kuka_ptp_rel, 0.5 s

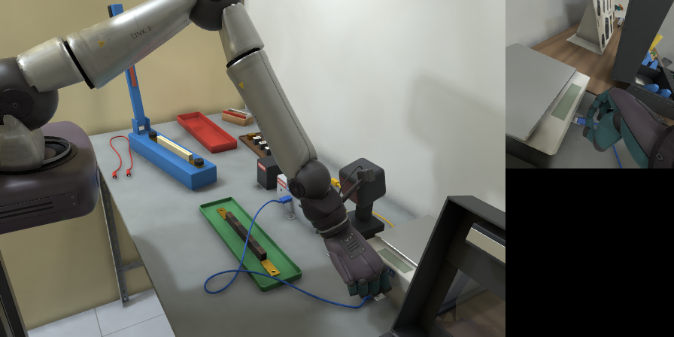R joints 3 68 -30 91 58 -2 28, 581 -284 32, 33 8 -94, 4 -100 -7, 0, tips 18 39 106, 20 51 108, 6 44 68, -10 41 61, -22 40 55. Torso joints 771. Base. Camera 127 -727 583, 38 80 -46, 90 -43 0

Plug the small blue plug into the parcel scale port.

GRIP(6.6)
SET_thumb({thumb_x -0.4, thumb_y -10.3, thumb_z 0.8})
SET_index({index_x -1.6, index_y 13.5, index_z 1.0})
SET_middle({middle_x 0.0, middle_y 0.0, middle_z 4.7})
SET_ring({ring_x 0.1, ring_y -1.1, ring_z 4.0})
SET_little({little_x -0.3, little_y -0.1, little_z 2.6})
